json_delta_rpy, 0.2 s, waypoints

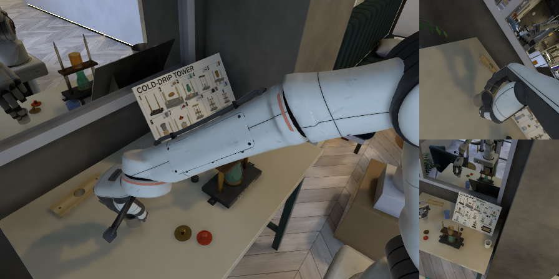R 649 198 90, 4 -22 -97, 98 17 0, 49, tips 21 31 177, 33 101 178, 9 102 178, -14 57 86, -30 57 78. Base. Camera 221 393 689, 49 -60 -64, -76 -65 2

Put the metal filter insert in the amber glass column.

{"arm": {"position": {"x": 8.1, "y": -28.6, "z": 41.3}, "rotation": {"roll": 0.1, "pitch": 0.1, "yaw": 0.0}, "grip": 0.25, "thumb": {"thumb_x": 0.3, "thumb_y": 10.0, "thumb_z": -1.4}, "index": {"index_x": -0.1, "index_y": -4.2, "index_z": -1.0}, "middle": {"middle_x": -0.1, "middle_y": -5.2, "middle_z": -1.2}, "ring": {"ring_x": -0.1, "ring_y": 1.0, "ring_z": -2.8}, "little": {"little_x": 0.0, "little_y": 0.8, "little_z": -2.1}}, "base": {"forward": 0.0, "left": 0.1, "turn_left": 0.0}}
